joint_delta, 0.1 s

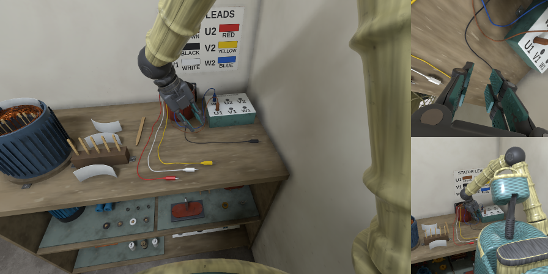R joints 149 -5 29 108 -39 -59 32, 659 -30 133, 5 -40 -92, 37 -84 39, 32. Torso joints 515. Camera 132 -10 549, 73 -9 -68, -12 -99 0

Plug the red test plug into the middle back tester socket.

R483489529484499433450500 T499
